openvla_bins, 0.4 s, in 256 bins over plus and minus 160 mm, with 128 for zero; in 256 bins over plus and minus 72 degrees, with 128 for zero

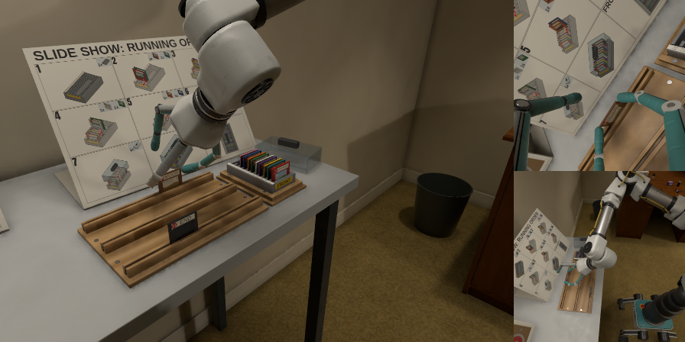R -168 -11 649, -51 39 76, 49 86 -11, 64, tips 0 -38 199, 33 20 200, -33 19 200. Base. Camera 350, 0 -89 -45

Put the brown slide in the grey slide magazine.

128 129 129 128 128 128 85 128 130 128 126 127 127 130 127 128 128 128 128
